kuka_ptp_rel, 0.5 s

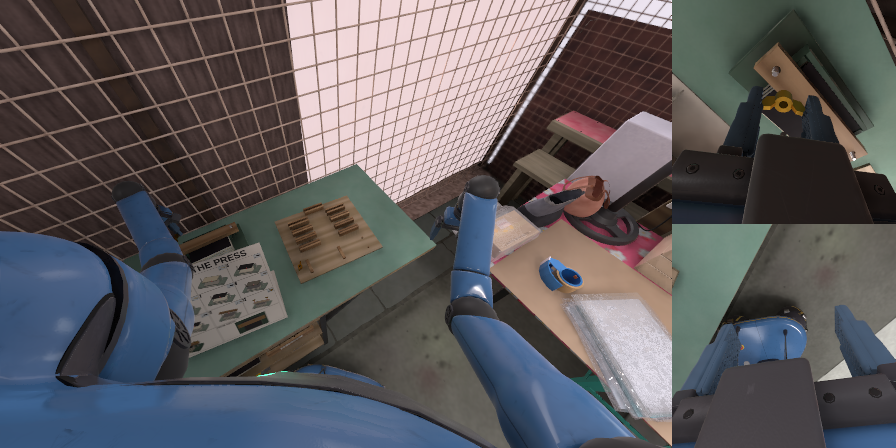R joints 2 33 79 0 -112 -2, 616 -233 203, 0 0 -100, 0 -100 0, 94. L joints 54 41 55 0 -96 30, 422 692 149, 0 0 -100, 100 -10 0, 41. Torso joints 722. Base. Camera 99 20 879, 57 14 -81, 24 -97 0

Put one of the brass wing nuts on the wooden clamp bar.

R: PTP_REL {A1 -0.13, A2 -0.15, A3 0.42, A4 -0.07, A5 -0.22, A6 0.10}
L: PTP_REL {A1 0.15, A2 0.08, A3 -0.21, A4 0.09, A5 0.11, A6 -0.14}
L: GRIP(30.7)
SET_base({forward -10.3, left 10.2, turn_left 0.00})
